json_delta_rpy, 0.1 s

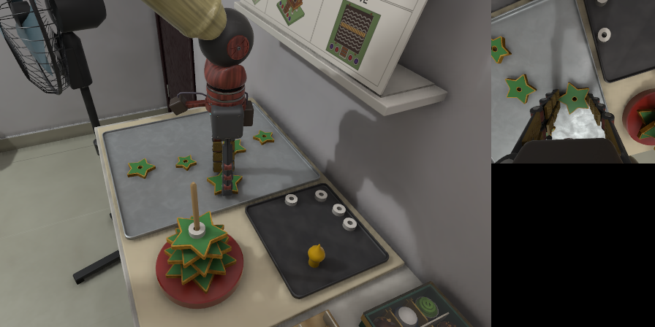R 699 54 41, 0 0 -100, -28 -96 0, 59. Camera 518 -402 497, 34 68 -65, 91 -41 4

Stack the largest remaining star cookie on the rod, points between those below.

{"arm": {"position": {"x": -4.5, "y": -8.7, "z": 16.9}, "rotation": {"roll": -0.2, "pitch": 0.2, "yaw": 0.5}, "grip": 0.42}}
